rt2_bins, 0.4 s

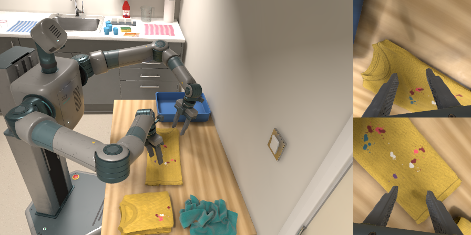R 544 -45 868, 20 6 -98, 77 -62 12, 59. L 617 197 868, -20 -7 -98, 77 -63 -11, 59. Base. Camera 704 -914 1798, -7 79 -61, 98 16 8

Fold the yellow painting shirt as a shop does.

0 118 159 123 137 130 86 137 130 98 123 119 128 85 138 128 128 128
